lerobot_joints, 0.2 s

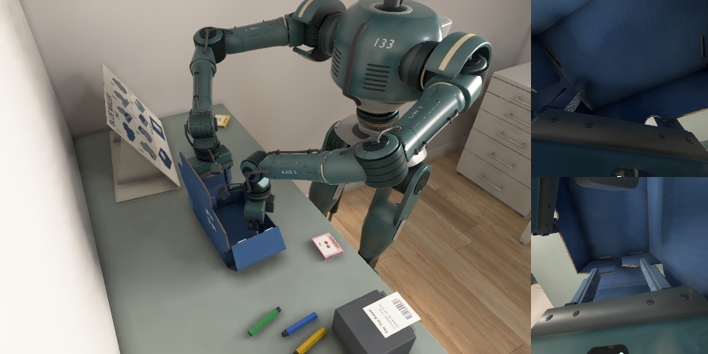R joints 84 32 -105 86 91 -72 -30, 486 -142 77, -5 5 -100, 99 -11 -6, 72. L joints 78 8 -109 78 80 -68 27, 452 -2 13, 2 1 -100, -73 -68 -2, 104. Torso joints 454. Base. Camera 886 565 770, -49 -60 -63, -77 64 0
{"right_j1.pos": 84.1, "right_j2.pos": 31.8, "right_j3.pos": -104.5, "right_j4.pos": 86.0, "right_j5.pos": 90.5, "right_j6.pos": -71.7, "right_j7.pos": -29.7, "right_grip.pos": 65, "left_j1.pos": 77.8, "left_j2.pos": 8.3, "left_j3.pos": -108.9, "left_j4.pos": 78.0, "left_j5.pos": 80.5, "left_j6.pos": -67.6, "left_j7.pos": 26.7, "left_grip.pos": 95, "t1.pos": 453.8, "forward.pos": 0.0, "left.pos": 0.0, "turn_left.pos": 0.0}

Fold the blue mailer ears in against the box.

{"right_j1.pos": 83.1, "right_j2.pos": 32.1, "right_j3.pos": -105.3, "right_j4.pos": 87.1, "right_j5.pos": 88.7, "right_j6.pos": -70.0, "right_j7.pos": -28.4, "right_grip.pos": 66, "left_j1.pos": 76.3, "left_j2.pos": 8.6, "left_j3.pos": -108.5, "left_j4.pos": 76.0, "left_j5.pos": 82.2, "left_j6.pos": -66.6, "left_j7.pos": 24.1, "left_grip.pos": 95, "t1.pos": 452.4, "forward.pos": 0.0, "left.pos": 0.0, "turn_left.pos": 0.0}
